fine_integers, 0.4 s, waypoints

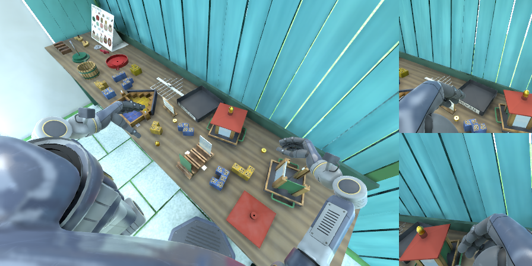R 495 -181 1111, 25 79 -57, 96 -26 6, 18, tips 15 30 124, 21 63 126, 4 63 125, -12 64 122, -28 66 109. L 368 343 1207, 35 -59 -73, -92 -37 -14, 96, tips 15 12 123, 21 -106 124, 4 -106 125, -13 -107 122, -28 -104 102. Base. Head 19 56. Camera 100 24 1650, 53 18 -83, 32 -95 0
49466,-18106,111114,-18799,-14821,-10388,1810,1498,2999,12447,2084,6316,12558,424,6302,12525,-1248,6422,12193,-2773,6579,10911,36756,34348,120681,21770,-15588,9658,9600,1502,1196,12310,2111,-10564,12424,398,-10617,12530,-1256,-10690,12154,-2815,-10436,10223,0,0,0,3308,9704

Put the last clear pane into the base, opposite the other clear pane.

52994,-3503,109251,-19458,-13855,-10412,1794,1518,3022,12443,2081,6282,12537,426,6307,12522,-1246,6427,12190,-2766,6573,10912,36747,34363,120682,21768,-15596,9670,9600,1501,1195,12310,2111,-10563,12425,398,-10616,12531,-1257,-10690,12154,-2816,-10435,10223,0,-4,0,3308,9704
